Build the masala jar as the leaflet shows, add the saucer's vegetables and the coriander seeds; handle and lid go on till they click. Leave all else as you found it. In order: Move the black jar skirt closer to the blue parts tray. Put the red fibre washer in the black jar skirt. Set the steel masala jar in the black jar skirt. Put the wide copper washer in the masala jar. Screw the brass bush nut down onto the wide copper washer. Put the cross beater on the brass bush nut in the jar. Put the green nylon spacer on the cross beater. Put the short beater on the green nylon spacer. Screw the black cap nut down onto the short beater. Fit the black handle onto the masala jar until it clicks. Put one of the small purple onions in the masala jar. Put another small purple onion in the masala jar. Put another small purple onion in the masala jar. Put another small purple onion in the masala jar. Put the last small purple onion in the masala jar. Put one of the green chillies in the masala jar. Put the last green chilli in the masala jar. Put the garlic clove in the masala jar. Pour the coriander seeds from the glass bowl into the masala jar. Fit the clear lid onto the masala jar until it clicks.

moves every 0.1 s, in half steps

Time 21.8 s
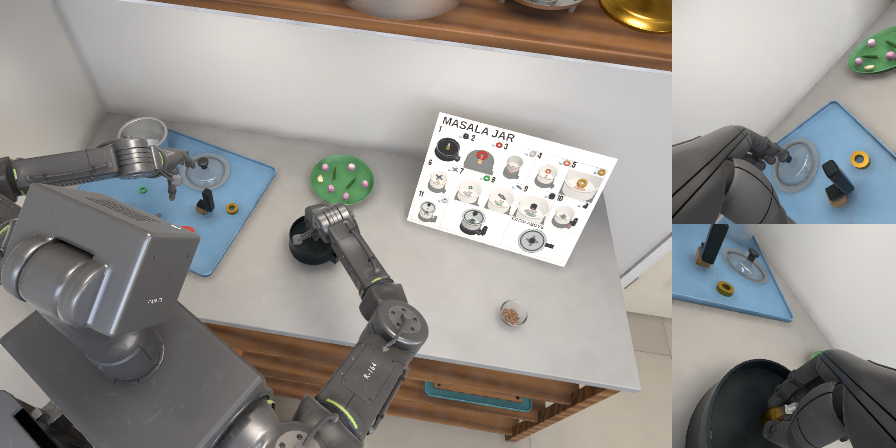C556 R496756415500600498475501597009t513527604i520548606m505547605r492535547l482535543e531694323 L421728430500600500472500404081t513510603i518411604m503410605r489410602l476412586e346673376

R414498586504546498500e368492576
R437506560504534498500
R462514533
R483522512
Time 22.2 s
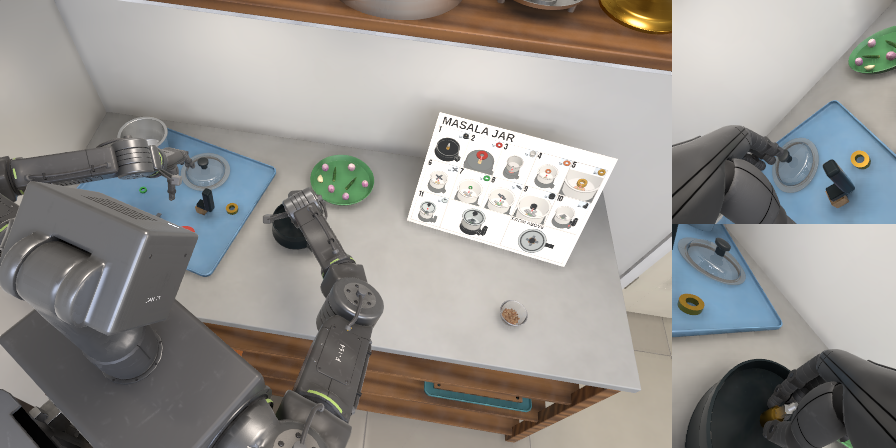C556 R486757425500600499492501600009t513527604i520548606m505547605r491536547l482535543e514694333 L421728431500600500472500404081t513510603i518411604m503410605r489410602l476412586e346673376

R495524503
hold
R499508498t502512496m500497499
hold
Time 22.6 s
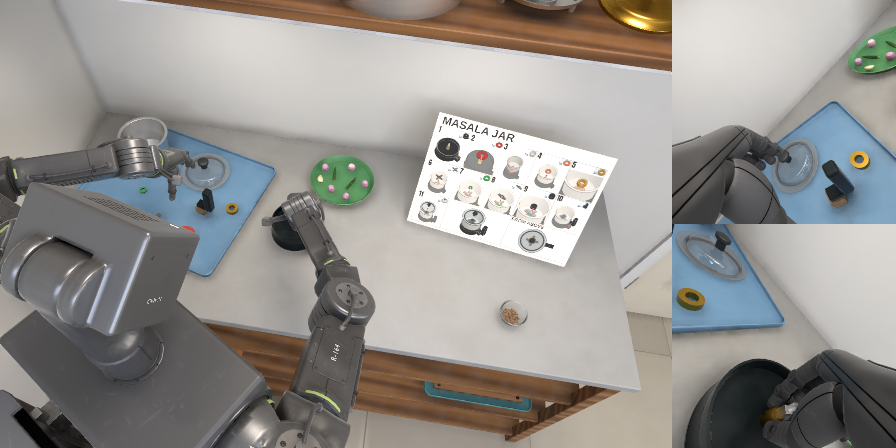C556 R486760426500600500492500600009t513527604i520548606m505547605r491536547l482535543e510695334 L421728430500600500472500404081t513510603i518411604m503410605r489410602l476412586e346673376

hold
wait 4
L495498498499502503500
L488500499499504507500
L478502501497506512500e500484504
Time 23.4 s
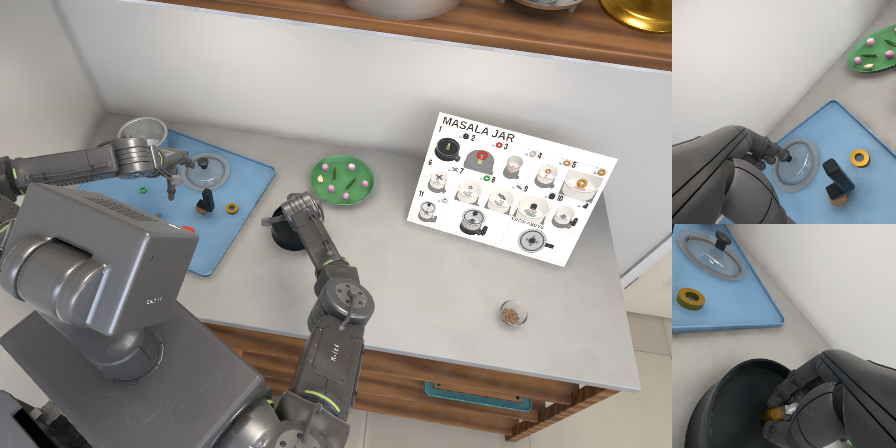C556 R486760426500600500492500600009t513527604i520548606m505547605r491536547l482535543e510695334 L420728431499600499471499404081t513510603i518411604m503410605r489410602l476412586e346673376

L471502504495510518500e502478508
L465502505493516523500e502472510
L460502505490520527500e503468512
L458502504487524530500e504466514
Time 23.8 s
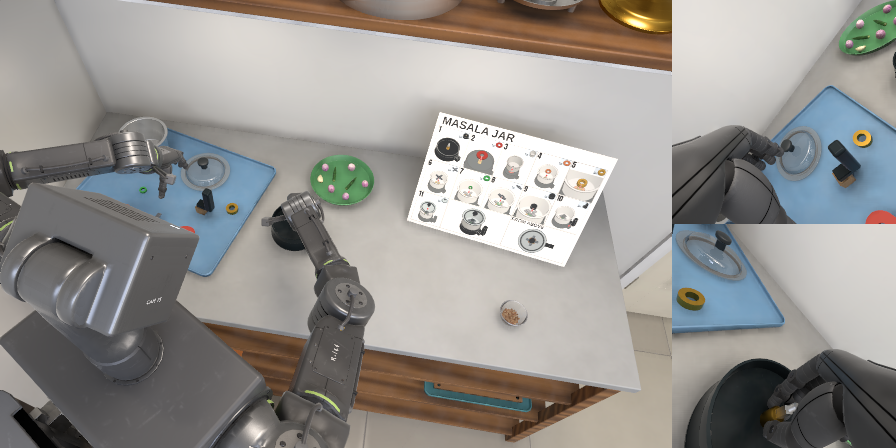C556 R486760426500600500492500600009t513527604i520548606m505547605r491536547l482535543e510695334 L415729432488599496465492407081t513510603i518411604m503410605r489410602l476412586e345669376

L458502504485530533500e509464520
L460500505483534534500e511464524
L467500504478540534500e515462528
Re493496503 L475500503475546531500e520466530
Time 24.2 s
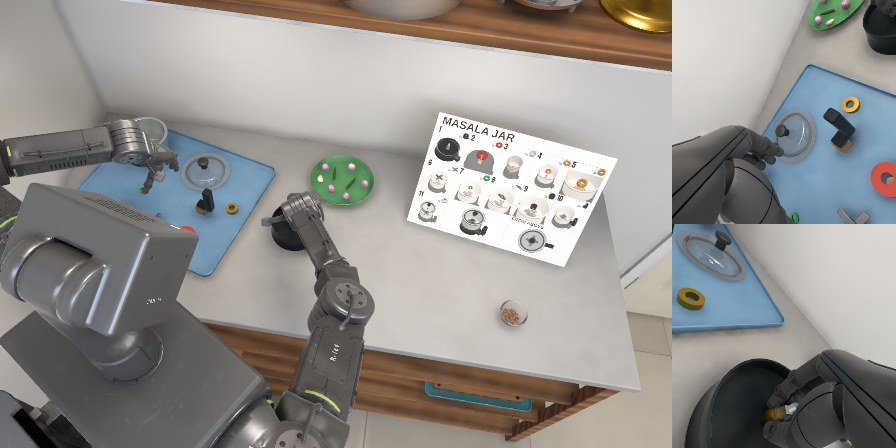C556 R486760426500600500492500600009t513527604i520548606m505547605r491536547l482535543e510695334 L407729433469595491452476416081t513510603i518411604m503410605r489410602l476412586e346663379

Re494496505 L486502498472550526500e524472533
L496506495470554520500e525482535
L507508490467556515500
L517512488465560510500
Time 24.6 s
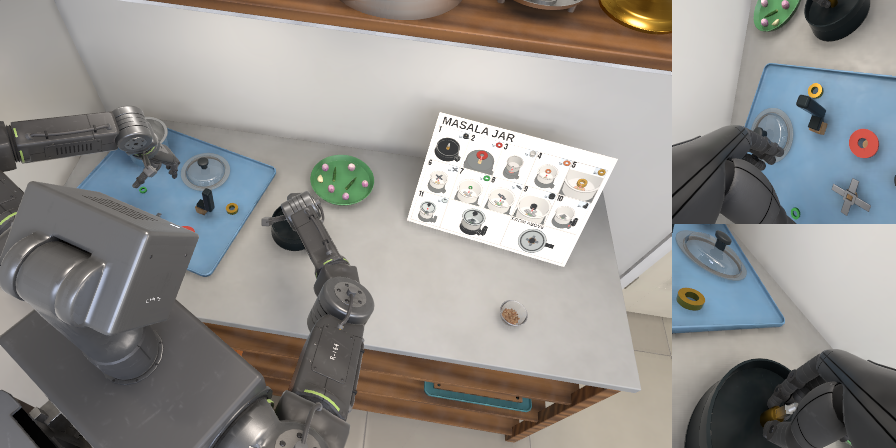C556 R486760426500600500492500600009t513527604i520548606m505547605r491536547l482535543e510694334 L405730432454588487435457438081t513510603i518411604m503410605r489410602l476412586e350660384

L523516483463562501500
L528520480463560495500
L530524475463558486500e529514531
L533526472464556479500e527516525
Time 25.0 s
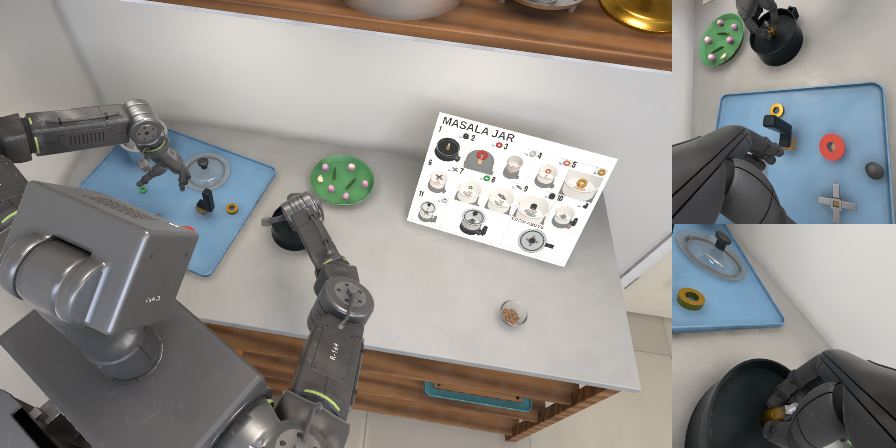C556 R486760426500600500492500600009t513527604i520548606m505547605r491536547l482535543e510694334 L409733430450585485419448472081t513510603i518411604m503410605r489410602l476412586e355661389

L531528471466552474500e523518520
Re498504501 L529526471470548468500e511550506
L522524472473542464500e506556499
L516524473475538461500e497562488
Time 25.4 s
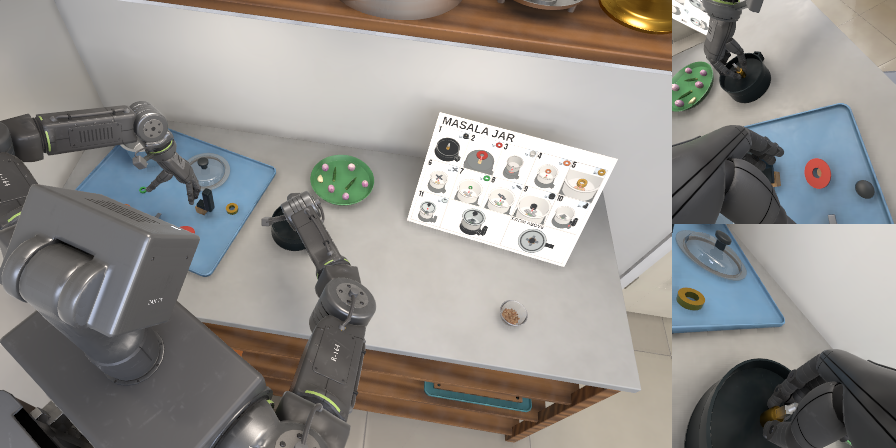C556 R486760426500600500492500600009t513527604i520548606m505547605r491536547l482535543e511695334 L414737427456588484410456499081t513510603i518411604m503410605r489410602l476412586e358664392

L511528471475536454500e495566485
L500530471476532452500e487562475
L492526477481524454500e486556475
L488518483487516462500e487544477
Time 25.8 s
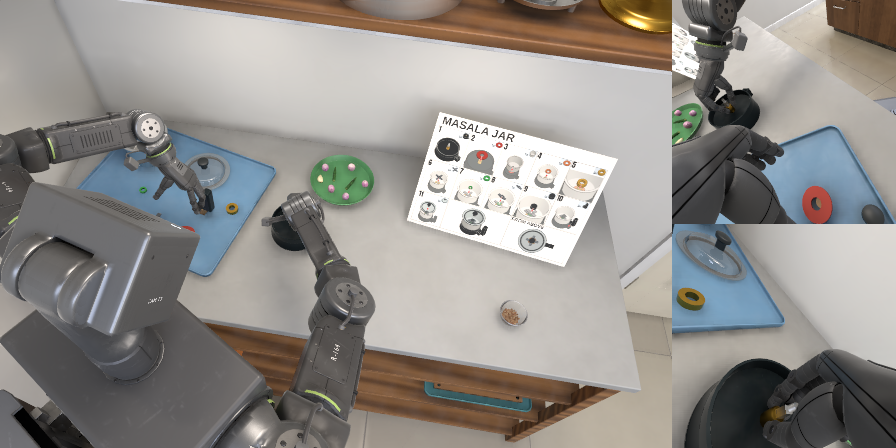C556 R486760426500600500492500600009t513527604i520548606m505547605r491536547l482535543e510695334 L417741422474594478405479521081t513510603i518411604m503410605r489410602l476412586e357672390

L491510489493512470500e489528481
L493506490496508478500e494524487
L495502494499506483500
L496502495
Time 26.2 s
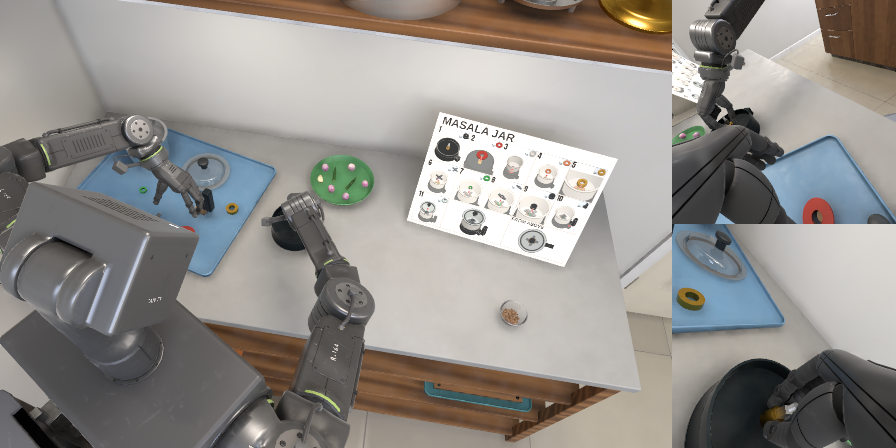C556 R486760426500600500492500600009t513527604i520548606m505547605r491536547l482535543e510695334 L416743421487596476404494527081t513510603i518411604m503410605r489410602l476412586e355675387

hold
L498500496499500498500
hold
hold
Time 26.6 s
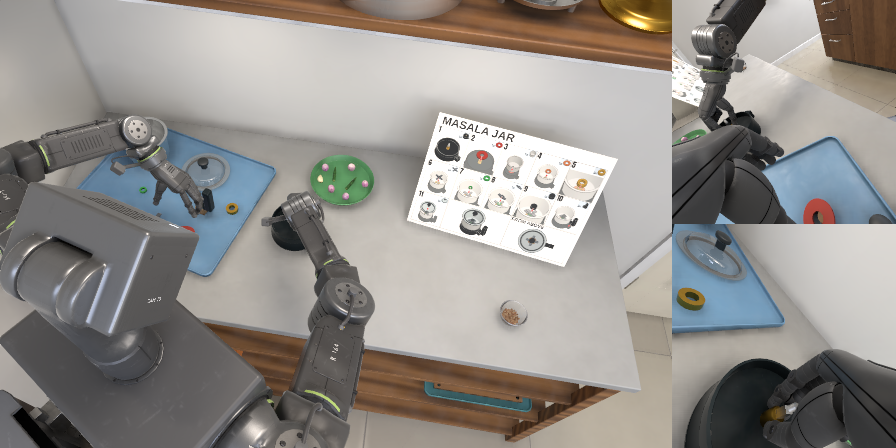C556 R486760426500600500492500600009t513527604i520548606m505547605r491536547l482535543e510695334 L415743421489596476404496528081t513510603i518411604m503410605r489410602l476412586e355676387

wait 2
L500496496
L499496494
L498496492
L499496494
